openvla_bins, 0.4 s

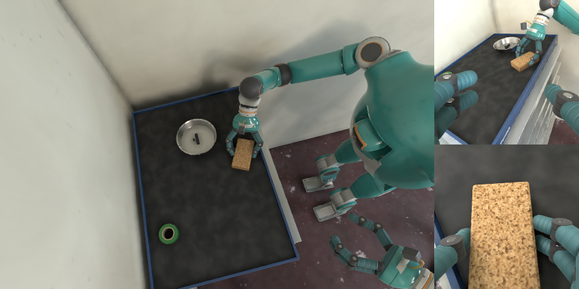R 91 26 937, -7 88 47, -97 -18 19, 59, tips 0 -42 146, 12 34 147, -12 34 147. L 303 208 615, -68 -45 58, 73 -52 45, 69, tips 0 48 146, 12 -38 147, -12 -38 147. Camera 888, -8 -42 -90

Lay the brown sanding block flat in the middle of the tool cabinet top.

126 125 119 128 129 130 86 128 133 127 128 121 126 128 121 126 116 130 143 118 145 129 73 128 118 128 128 140 128 128 140 128
